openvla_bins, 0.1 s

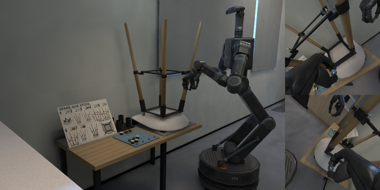R 484 -64 2264, -1 97 23, -75 14 -65, 16, tips 15 29 125, 24 60 125, 6 61 125, -10 43 56, -22 41 51. L 364 -49 1945, -1 98 18, 69 14 -71, 16, tips 15 -31 124, 24 -60 125, 6 -62 125, -10 -43 56, -22 -42 51. Base. Camera 1266, 0 -98 -21

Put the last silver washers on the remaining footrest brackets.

128 128 128 128 128 128 2 128 128 128 128 128 128 128 128 128 128 128 128 128 128 128 128 128 128 128 128 128 2 128 128 128 128 128 128 128 128 128 128 128 128 128 128 128 128 122 130
